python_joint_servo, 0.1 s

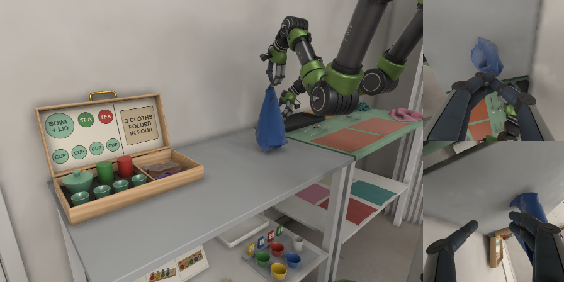R joints 10 19 74 35 -59 -170, 643 -172 966, 0 67 -74, -97 18 17, 53, tips 0 -36 146, 12 34 147, -12 34 146. L joints -28 14 118 -10 -82 -165, 551 -11 1155, 18 -10 -98, 96 -19 20, 0, tips 0 1 144, 12 -5 147, -12 -2 146. Torso joints 768. Base. Camera -183 898 1290, 74 -58 -32, -62 -78 -1
right.servo_j([0.175, 0.329, 1.288, 0.618, -1.036, -2.963])
right.gripper.move(0.053)
right.move_thumb(0.000, -0.036, 0.146)
right.move_index(0.012, 0.034, 0.147)
right.move_middle(-0.012, 0.034, 0.146)
left.servo_j([-0.494, 0.252, 2.062, -0.183, -1.425, -2.887])
left.gripper.move(0.000)
left.move_thumb(0.000, 0.001, 0.144)
left.move_index(0.012, -0.005, 0.147)
left.move_middle(-0.012, -0.002, 0.146)
torso.move(0.768)
base.move(0.000, 0.000, 0.000)

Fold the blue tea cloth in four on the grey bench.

right.move_thumb(0.000, -0.035, 0.146)
right.move_index(0.012, 0.034, 0.146)
right.move_middle(-0.012, 0.035, 0.146)
left.servo_j([-0.496, 0.247, 2.061, -0.181, -1.419, -2.887])
left.move_thumb(0.000, -0.019, 0.131)
left.move_index(0.012, 0.015, 0.137)
left.move_middle(-0.012, 0.014, 0.137)
